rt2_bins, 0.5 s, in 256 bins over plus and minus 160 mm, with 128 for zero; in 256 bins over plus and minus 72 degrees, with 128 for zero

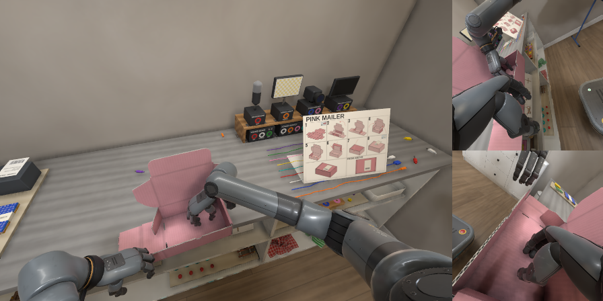R 513 -55 820, -2 -11 -99, 5 99 -11, 30, tips 16 22 124, 25 68 123, 6 69 124, -15 72 121. L 358 160 877, -1 6 -100, -43 90 6, 49, tips 17 -14 124, 27 -80 125, 6 -79 125, -16 -80 121. Base. Camera 128 -24 1476, 73 -22 -65, -29 -96 0

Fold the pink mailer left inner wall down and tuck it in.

0 128 128 128 128 128 128 157 128 128 128 129 131 129 128 129 129 128 128 128 180 127 111 129 129 113 126 128 128 128 128 128 128 128 128 128 128 128 128 128 128 128
